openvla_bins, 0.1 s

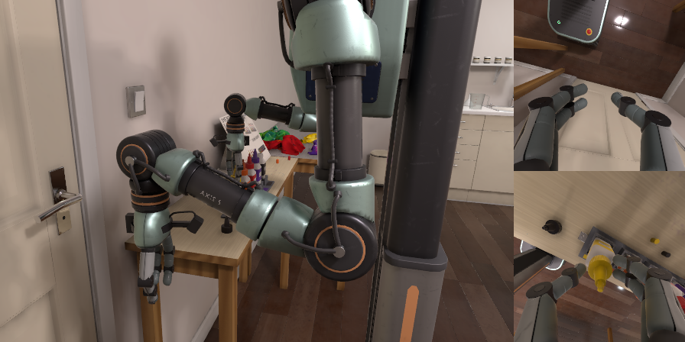R -72 15 1245, -2 96 29, -31 -28 91, 38, tips 0 -28 146, 12 27 147, -12 27 147. L -174 198 648, -2 96 28, -3 28 -96, 34, tips 0 26 145, 12 -25 146, -12 -25 146. Base. Camera 513, 2 -96 -28

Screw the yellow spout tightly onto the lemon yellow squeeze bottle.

129 128 128 129 85 115 79 128 128 128 128 128 128 128 128 128 128 128 128 128 128 128 69 128 128 128 128 128 128 128 128 128 128 128 128
